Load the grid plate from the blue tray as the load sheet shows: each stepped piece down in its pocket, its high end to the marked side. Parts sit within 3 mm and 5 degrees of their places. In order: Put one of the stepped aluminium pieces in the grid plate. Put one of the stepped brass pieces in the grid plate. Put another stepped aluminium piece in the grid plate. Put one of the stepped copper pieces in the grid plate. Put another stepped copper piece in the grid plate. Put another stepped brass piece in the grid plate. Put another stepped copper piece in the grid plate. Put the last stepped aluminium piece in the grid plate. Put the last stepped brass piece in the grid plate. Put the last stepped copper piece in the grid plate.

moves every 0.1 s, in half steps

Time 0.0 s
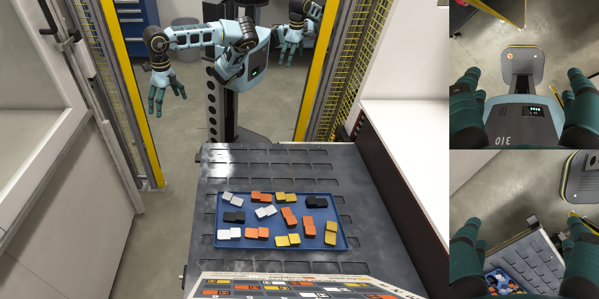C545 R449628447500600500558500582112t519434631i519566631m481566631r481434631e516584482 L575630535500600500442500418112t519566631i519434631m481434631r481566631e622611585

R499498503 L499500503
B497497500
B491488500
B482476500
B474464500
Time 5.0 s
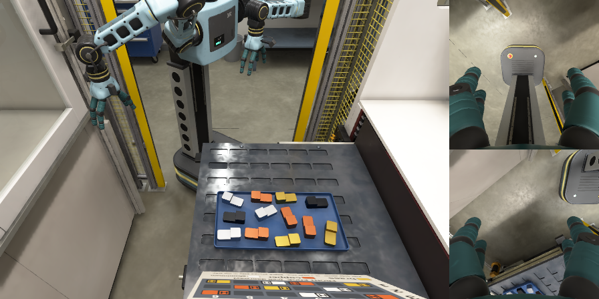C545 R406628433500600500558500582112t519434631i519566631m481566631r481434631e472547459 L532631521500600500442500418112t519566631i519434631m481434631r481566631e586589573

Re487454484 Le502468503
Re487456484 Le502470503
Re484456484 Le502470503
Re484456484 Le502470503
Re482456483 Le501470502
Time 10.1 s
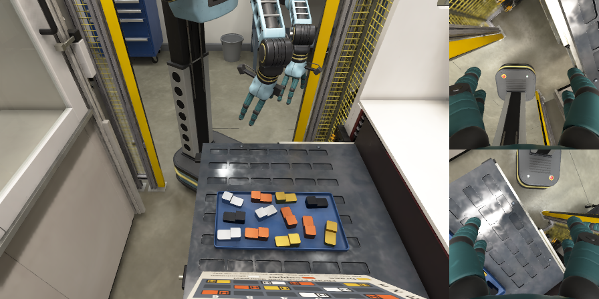C545 R526619428489594533555478580112t519434631i519566631m481566631r481434631e514531476 L566636474499600501442500418112t519566631i519434631m481434631r481566631e563565549

hold
hold
hold
hold
hold
hold
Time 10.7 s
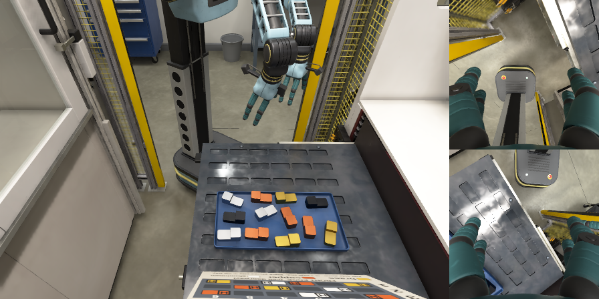C545 R528619427490594533555477580112t519434631i519566631m481566631r481434631e514531475 L566637473500600500442500418112t519566631i519434631m481434631r481566631e563565548

R499496503 L497496507
L498496508
hold
hold
hold
hold
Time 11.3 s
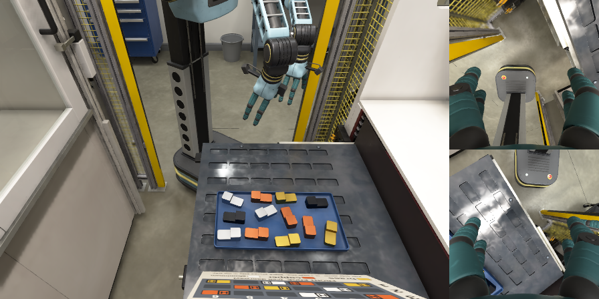C545 R528619427490594533555477580112t519434631i519566631m481566631r481434631e514531475 L566636473500600500442500418112t519566631i519434631m481434631r481566631e563565549

B501499497
B506497490
B512493480
B519488469
R499502496 B525484458
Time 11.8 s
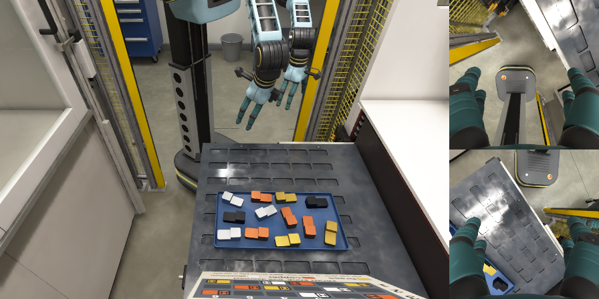C545 R522618419492594534561478576112t519434631i519566631m481566631r481434631e511532468 L562636462500600500437500423112t519566631i519434631m481434631r481566631e564565539

B531480449
B535477440
B539474433
B542471427
B545469423
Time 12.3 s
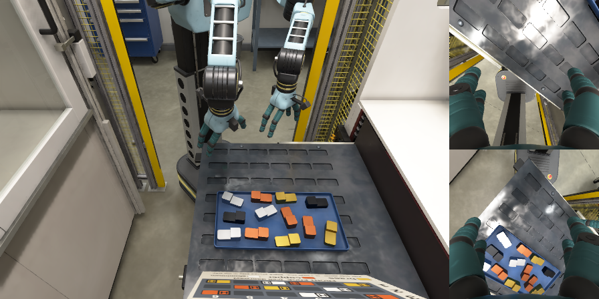C545 R493618389501594535577477560112t519434631i519566631m481566631r481434631e496531441 L543636421500600500420500440112t519566631i519434631m481434631r481566631e563565499

B546468419
B547467417
B548467417
B547468419
B545469422
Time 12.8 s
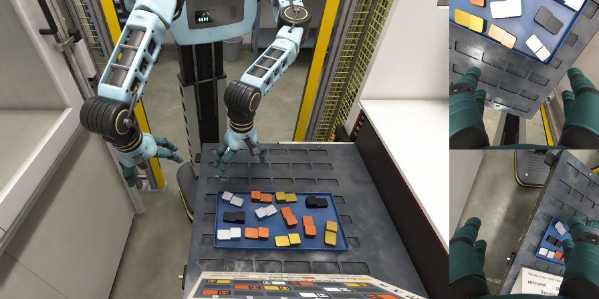C545 R448619362511594533591477535112t519434631i519566631m481566631r481434631e466531412 L505636378500600500406500466112t519566631i519434631m481434631r481566631e548565447

B542471427
B539473433
B535476439
B531480447
B526484457
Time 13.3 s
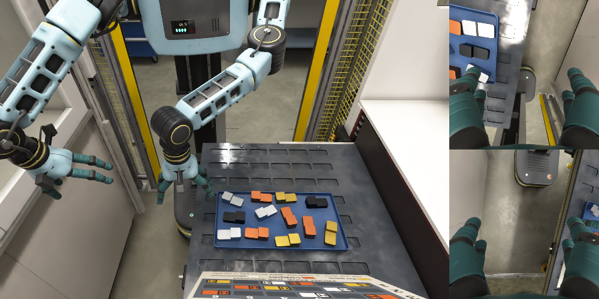C545 R410619352518594530596477513112t519434631i519566631m481566631r481434631e438531396 L469636355500600500401500488112t519566631i519434631m481434631r481566631e526565410

B520488468
B513492478
B506496489
hold
hold
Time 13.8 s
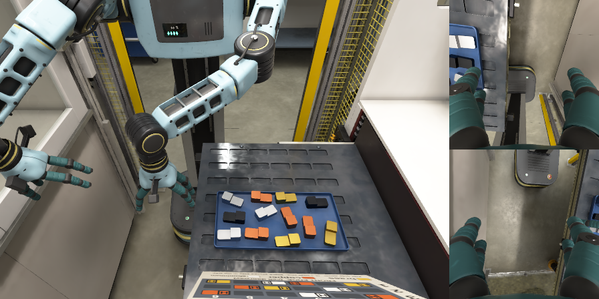C545 R401618351520594529597477508112t519434631i519566631m481566631r481434631e429531392 L460636351500600500400500493112t519566631i519434631m481434631r481566631e517565400

hold
hold
hold
hold
hold
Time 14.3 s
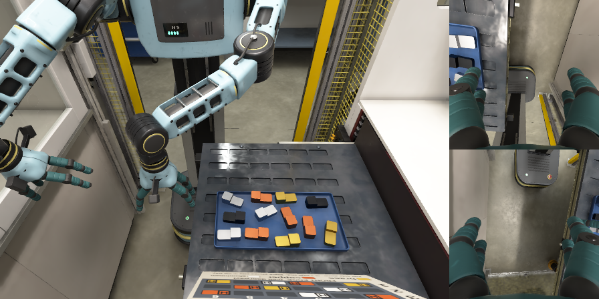C545 R401619351520594529597477508112t519434631i519566631m481566631r481434631e428531392 L460636351500600500400500493112t519566631i519434631m481434631r481566631e517565401

hold
L521514513498488501500t500492500i500508500m500508500r500492500
L539532519497472499500t500488500i500512500m500512500r500488500
L572550532497454499500t500489500i500511500m500511500r500488500
L595556542497442499500t500489500i500511500m500511500r500489500
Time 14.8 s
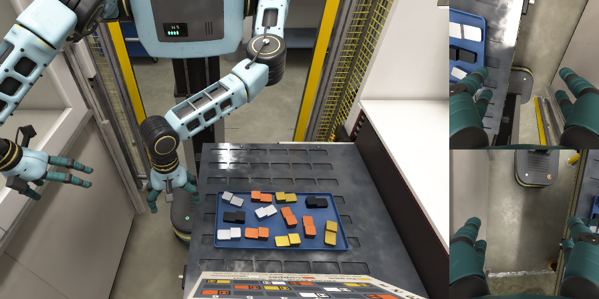C545 R401619351520594529597477508112t519434631i519566631m481566631r481434631e428531392 L467642354501600499403500477092t519554631i519445631m481445631r481554631e524567400

L615556551497436499500t500489500i500511500m500511500r500489500
L623554555497432499500t500489500i500511500m500511500r500489500
L625548558496432498500t500489500i500511500m500511500r500489500
L625544558498432497500t500489500i500511500m500511500r500489500
L621540556498432497500t500489500i500511500m500511500r500489500
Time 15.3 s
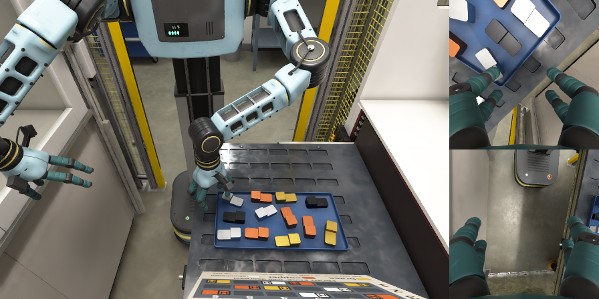C545 R401618351520594529597477508112t519434631i519566631m481566631r481434631e428531392 L491652364503600496423499436059t519536631i519461632m481461632r481538631e550571402

L614540552499432496500t500488500i500511500m500511500r500489500
L593540542499438496500t500495500i500511500m500511500r500489500
L568538529499450496500t500495500i500505500m500505500r500495500
L539528519501468497500t500498499i500502499m500502499r500498499
Lt500493498i500508498m500508498r500492498
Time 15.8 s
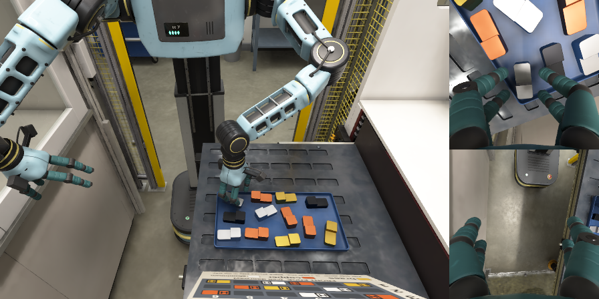C545 R401618351520594529597477508112t519434631i519566631m481566631r481434631e428531392 L507659371506600497451500413038t519526631i519472631m481472631r481528631e564573408

Lt500499500i500501500m500501500r500499500
L501500502500498500500t500496500i500507499m500507499r500493499
Lt500502501i500499501m500499501r500501501
hold
L500502500
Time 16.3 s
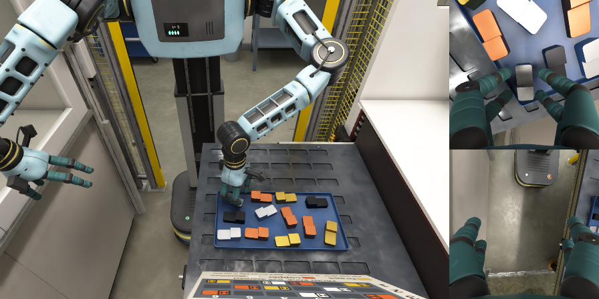C545 R401618351520594529597477508112t519434631i519566631m481566631r481434631e428531392 L507660371506600497453500412034t519525631i519475631m481475631r481525631e564574409

L496506498i500499500
L496514498m500499500r500501500
L496524498
L500530500
L498530501
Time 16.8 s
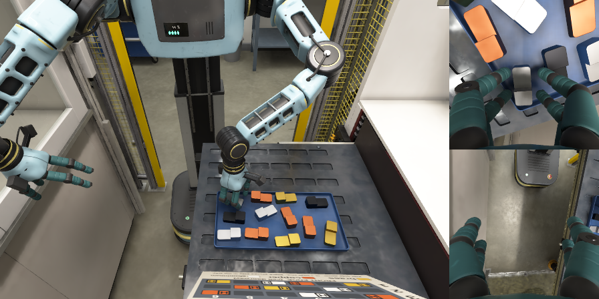C545 R401618351520594529597477508112t519434631i519566631m481566631r481434631e428531392 L507664370506600497452500412035t519526631i519474631m481474631r481526631e562576409

L499522503
L499512503
L501504502
hold
Lt500501500
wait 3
Lt500502500
L500500500
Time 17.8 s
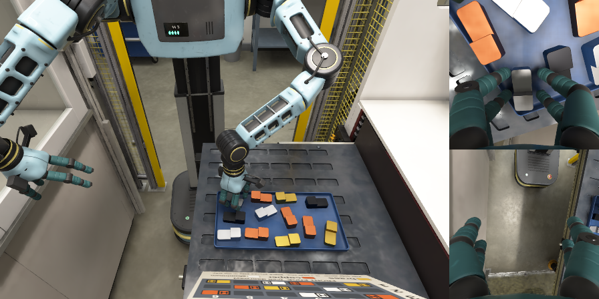C545 R401618351520594529597477508112t519434631i519566631m481566631r481434631e428531392 L507666370506600497452500412035t519525631i519474631m481474631r481526631e561577409

hold
hold
hold
Lm500507501r500493501
Lm500515496r500485496
Lm500515496r500485496
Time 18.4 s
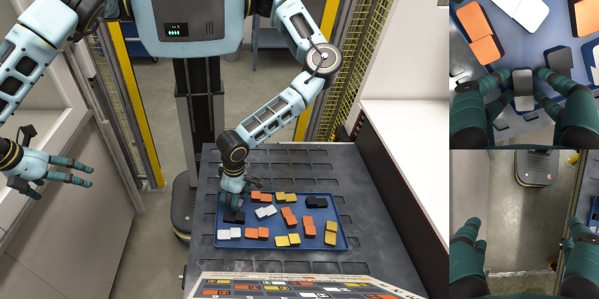C545 R401618351520594529597477508112t519434631i519566631m481566631r481434631e428531392 L507666370506600497453500412035t519526631i519474631m481479631r481521631e561577409

Lm500514495r500486495
Lm500514495r500486495
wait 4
L499482503
L502462503500506500500
L516440513500542500500
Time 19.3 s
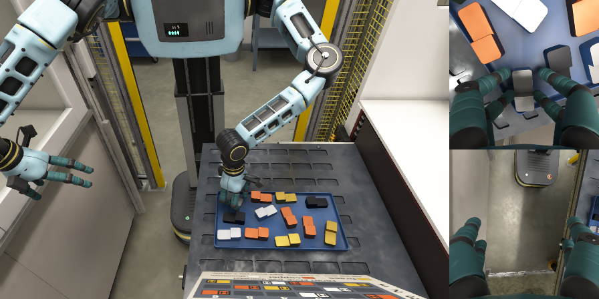C545 R401618351520594529597477508112t519434631i519566631m481566631r481434631e428531392 L506664370506600497452500412036t519527631i519474631m481480631r481520631e562576409

L538428528501586502500
L567438549504620502500
L592458566505634504500
L608478579507640503500
L613490583507640500500e595454578
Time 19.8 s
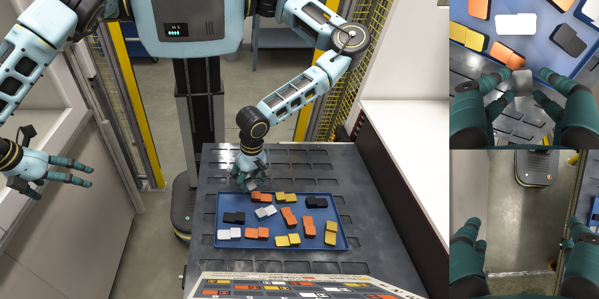C545 R401618351520594529597477508112t519434631i519566631m481566631r481434631e428531392 L519654379501600495405500468036t519527631i519474631m481480631r481520631e579566416

L614496585507642500500e584456583
L614498585506642498500e576456589
L614500585506642498500
L614500585505640497500
L613502586507640496500
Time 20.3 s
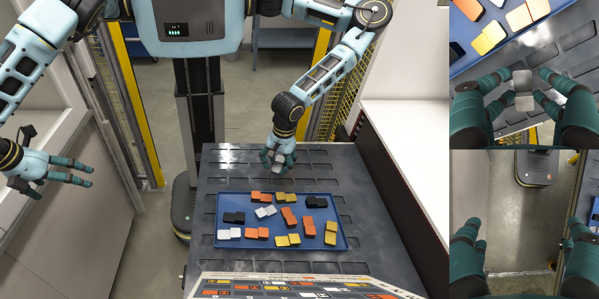C545 R401618351520594529597477508112t519434631i519566631m481566631r481434631e428531392 L542653395499600498421500561036t519527631i519474631m481480631r481520631e595558435

L611508584506640494500
L603522578504642495500
L589538568504634495500e518504584
L562550550502598496500
L536554529
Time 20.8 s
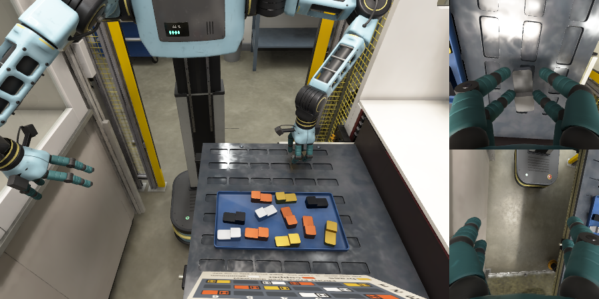C545 R401618351520594529597477508112t519434631i519566631m481566631r481434631e428532392 L562658409501600500502500600036t519527631i519474631m481480631r481520631e601556455

L514540514501522497500
hold
hold
hold
hold
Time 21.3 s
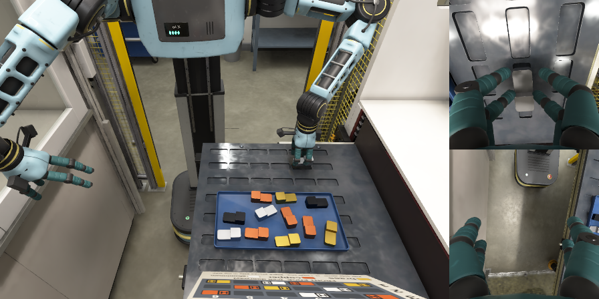C545 R401618351520594529597477508112t519434631i519566631m481566631r481434631e428531392 L564664411502600500511500599036t519527631i519474631m481480631r481520631e601558454

hold
hold
hold
hold
L497508499500502500500
L496518498500504500500
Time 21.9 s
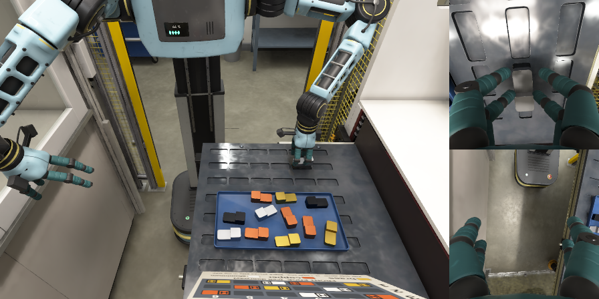C545 R401618351520594529597477508112t519434631i519566631m481566631r481434631e428531392 L564664411502600500512500599036t519527631i519474631m481480631r481520631e601558454

L496524498
L496524501
L497520502499502498500
L499514503
L501508502
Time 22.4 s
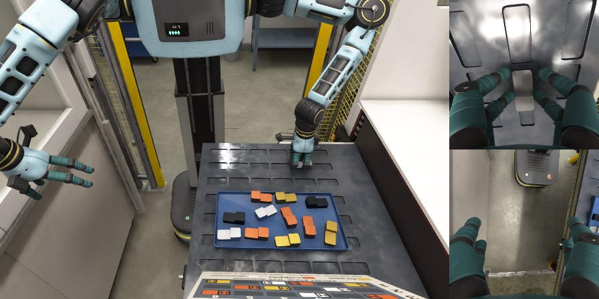C545 R401618351520594529597477508112t519434631i519566631m481566631r481434631e428531392 L564669410503600500513500599036t519527631i519474631m481480631r481520631e600560450

hold
hold
hold
Lm500493500r500507500
Lm500491500r500509500
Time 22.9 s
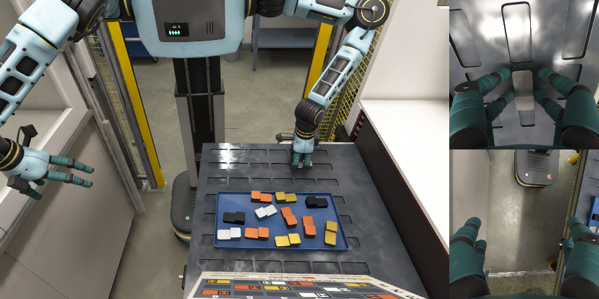C545 R401618351520594529597477508112t519434631i519566631m481566631r481434631e428531392 L564669410503600500513500599036t519527631i519474631m481477631r481522631e600560450

Lm500491500r500509500
L497500502r500506500
Lm500499500r500501500
Lm500502500r500498500
hold
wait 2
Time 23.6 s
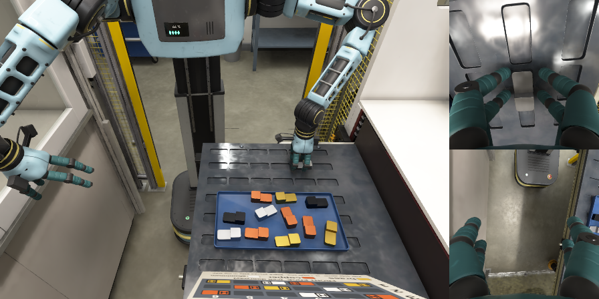C545 R401618351520594529597477508112t519434631i519566631m481566631r481434631e428531392 L564669410503600500513500599036t519527631i519474631m481473631r481527631e600560450

L499480503
L501458497500496500500
L502436474499476503500
L505426446501454504500
L508438408501436504500
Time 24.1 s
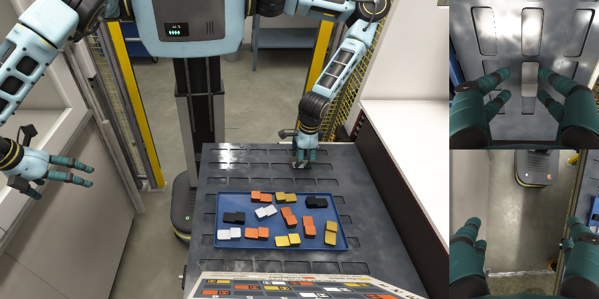C545 R401618351520594529597477508112t519434631i519566631m481566631r481434631e428531392 L564661407502600500503500600036t519527631i519474631m481473631r481527631e601558453

L513458379501428504500
L514478359499426506500e473506410
L514490351498426504500
L515494349495426503500
L514496351495426503500
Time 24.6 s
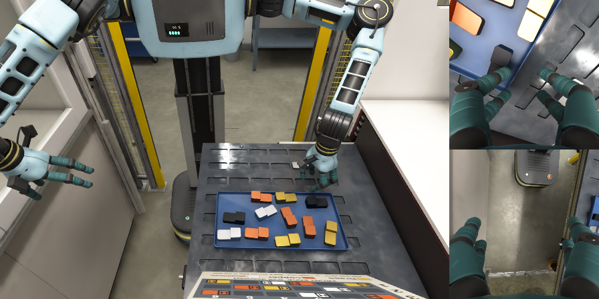C545 R401618351519594529597477508112t519434631i519566631m481566631r481434631e428531392 L568656377498600500449499586036t519527631i519474631m481473631r481527631e596559437

L514496351495426503500
L515498353494426502500
L514502359494426502500
L513506369493428500500
L508514394493436500500
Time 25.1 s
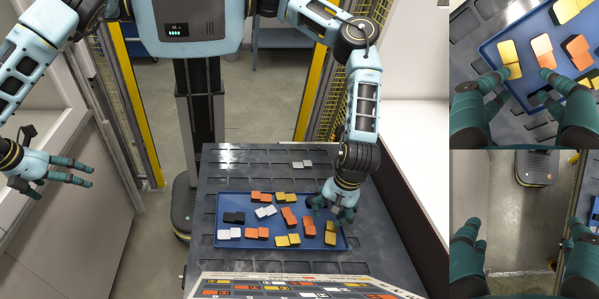C545 R401618351519594529597477508112t519434631i519566631m481566631r481434631e429531392 L571657348497600497413499550036t519527631i519474631m481473631r481527631e582565419

L507520423493446500500
L504518456494464499500
hold
hold
hold
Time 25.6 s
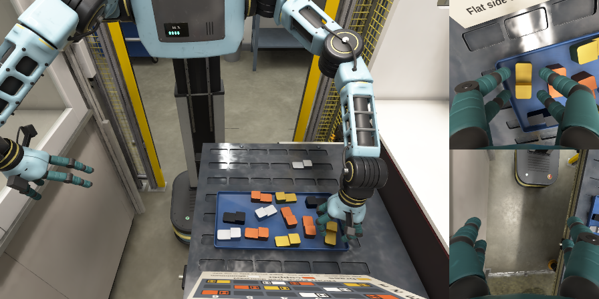C545 R401618351520594529597477508112t519434631i519566631m481566631r481434631e429531392 L571659339497600494405499532036t519527631i519474631m481473631r481527631e572570412

hold
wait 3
L499498506
hold
hold
hold
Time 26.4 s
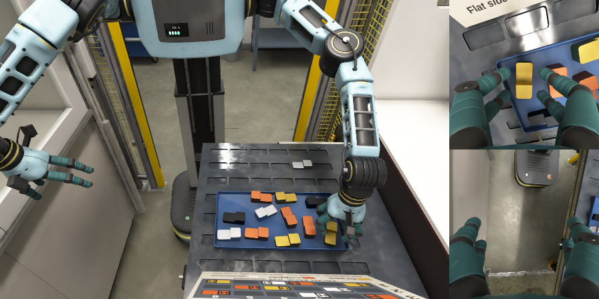C545 R401618351520594529597477508112t519434631i519566631m481566631r481434631e428531392 L572660340498600494405500532036t519527631i519474631m481473631r481527631e572570412

L497514502
L496530501
L497538502
L497532502
L499518503
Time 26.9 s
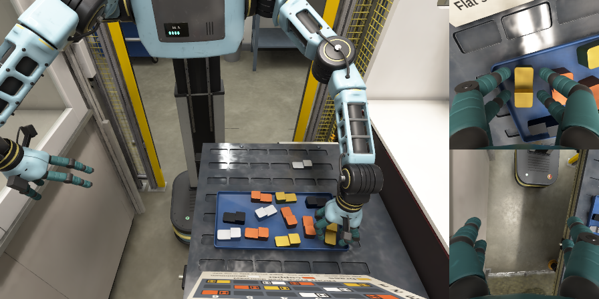C545 R401618351520594529597477508112t519434631i519566631m481566631r481434631e428531392 L571665339497600494405500532036t519527631i519474631m481473631r481527631e568573411

L498508504
hold
hold
hold
Lm500508500r500493500
Lm500511499r500489499
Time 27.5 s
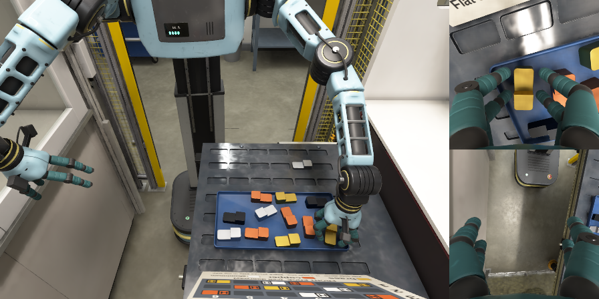C545 R401618351520594529597477508112t519434631i519566631m481566631r481434631e428531392 L571666339498600494405500532036t519527631i519474631m481476631r481524631e567574411

Lm500515496r500485496
Lm500514495r500486495
Lm500514495r500486495
Lm500514495r500486495
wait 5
L498494504
hold
hold
hold
L498474504
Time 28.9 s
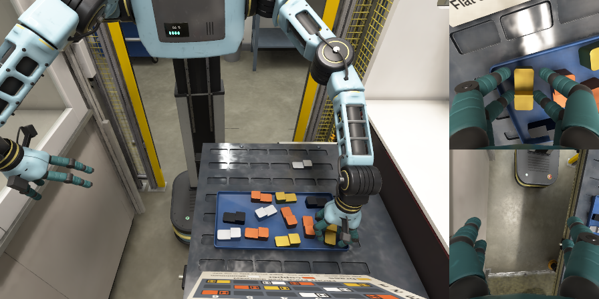C545 R401618351520594529597477508112t519434631i519566631m481566631r481434631e428531392 L571666339498600494405500532036t519527631i519474631m481479630r481520630e567574411

L498452508500504500500
L505428533500520500500
L508420569500540500500e599430554
L515434613502556499500
L518456646503564501500
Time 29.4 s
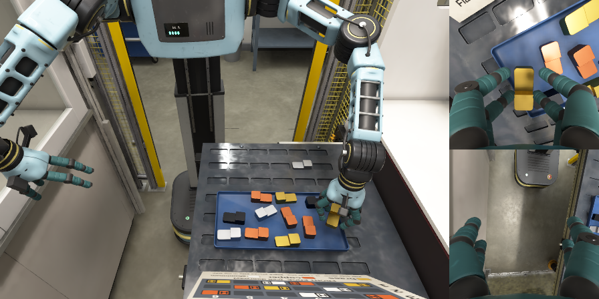C545 R401618351520594529597477508112t519434631i519566631m481566631r481434631e428531392 L573654350498600493414501551036t519527631i519474631m481479630r481520630e582564419

L521478666503566501500
L520490671504566502500
L521496673503566501500
L521496673504566499500
L521496673504566499500
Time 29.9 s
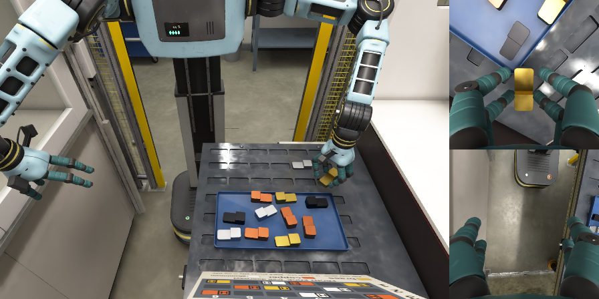C545 R401618351520594529597477508112t519434631i519566631m481566631r481434631e428531392 L578652383496600495446502584036t519527631i519474631m481479630r481520630e599557445

L521496673504566499500
L520498671503566501500
L519502670503566501500
L518516661504566499500e492474614
L516530643504562499500e489478584
